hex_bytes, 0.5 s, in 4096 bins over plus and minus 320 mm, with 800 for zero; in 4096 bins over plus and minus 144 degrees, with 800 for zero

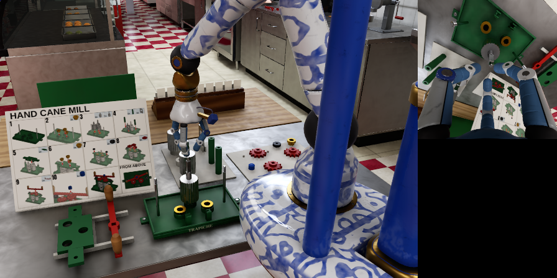R -63 490 934, 0 100 2, -94 0 -33, 27, tips 0 -21 146, 19 11 146, -19 11 147. Base. Camera 689, -1 44 90, 100 1 0

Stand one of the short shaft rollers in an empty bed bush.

55B75E86780381089BCE7800800800800800800800800800800800800
